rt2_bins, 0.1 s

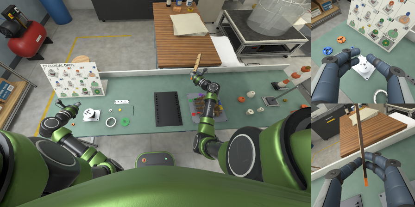R 703 -346 238, 89 -12 -43, -24 -94 -24, 0, tips 0 -8 144, 12 9 146, -12 9 146. L 458 506 256, 63 44 -64, 57 -82 0, 13, tips 0 15 145, 12 -14 146, -12 -14 146. Base. Camera 97 -4 921, 46 -3 -89, -6 -100 0

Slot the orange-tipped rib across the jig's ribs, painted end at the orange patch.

0 111 122 117 122 140 135 255 128 128 128 128 128 128 128 128 128 128 128 128 128 128 128 229 128 128 128 128 128 128 128 128 128 128 128 128
